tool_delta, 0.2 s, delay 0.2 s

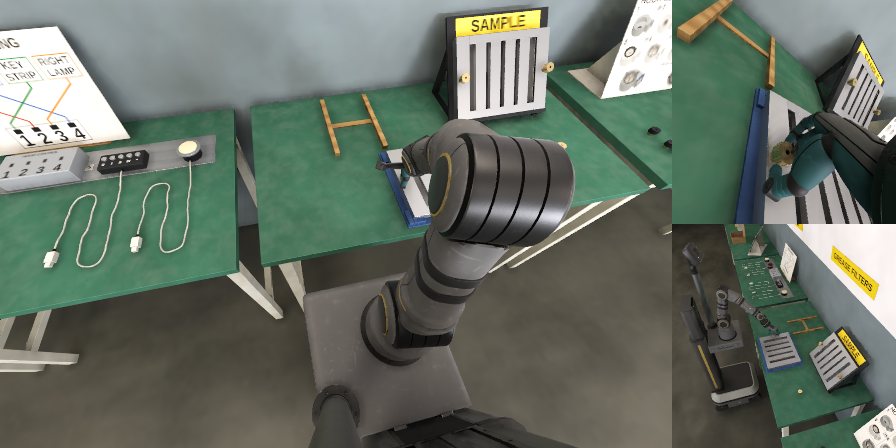R 194 562 477, 0 100 -1, 33 1 94, 21, tips 13 16 91, 14 63 91, 6 37 62. Base. Camera 602, 0 86 50, 100 0 0

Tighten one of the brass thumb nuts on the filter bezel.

R499501500500500469501t500500500i500500500m500500500 B500500500
